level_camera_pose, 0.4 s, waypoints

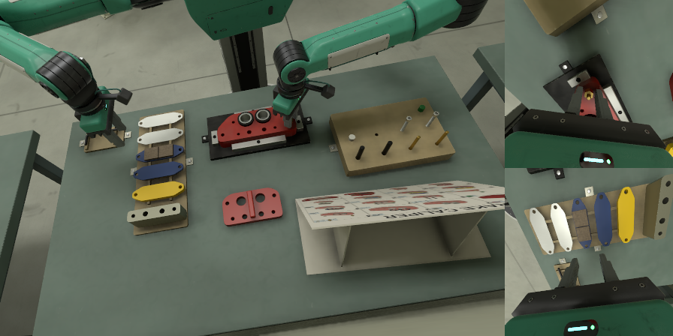R -413 588 418, 0 100 0, 14 0 -99, 41. L 34 678 497, 0 100 0, -53 0 -85, 24. Base. Camera 1541, -10 89 45, 99 11 0
R397647355500600500514500401041 L508669374500600500447500415024 B500500500

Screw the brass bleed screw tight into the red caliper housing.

L508670374500600499448499415000
